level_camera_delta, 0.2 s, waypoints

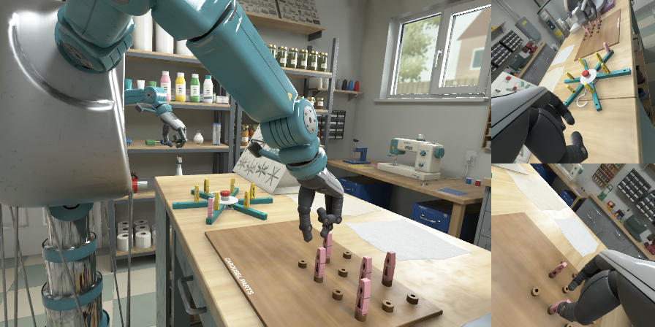R 142 218 501, -3 100 -1, 86 3 51, 13, tips 15 27 124, 15 66 125, 7 43 74. L -262 163 1092, 0 100 0, -93 0 37, 6, tips 17 -31 107, 18 -62 108, 6 -44 74. Base. Camera 316, 1 19 98, 100 -5 0

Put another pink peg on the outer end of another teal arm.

R511501487500513500499t500500500i500500500m499500499 L501500500500500500501t500500499i500500500m500500499 B500500500
